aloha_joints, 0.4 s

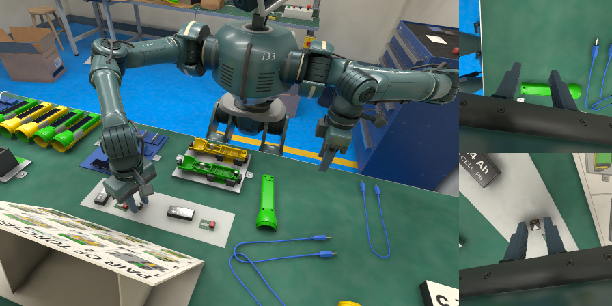R joints 102 24 -112 68 -74 78 -31, 573 -164 22, 0 0 -100, 95 -32 0, 26. L joints 120 65 -103 120 -72 96 -35, 369 271 134, 0 0 -100, 100 1 0, 44. Torso joints 257. Base. Camera 894 137 571, -72 -16 -67, -27 96 6
[2.092, 1.140, -1.792, 2.096, -1.260, 1.680, -0.613, 0.40, 1.775, 0.427, -1.951, 1.194, -1.285, 1.368, -0.547, 0.23, 0.257, 0.000, 0.000, 0.000]

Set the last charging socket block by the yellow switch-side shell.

[2.092, 1.140, -1.792, 2.096, -1.260, 1.680, -0.613, 0.40, 1.776, 0.427, -1.950, 1.194, -1.283, 1.371, -0.548, 0.09, 0.257, 0.000, 0.000, 0.000]
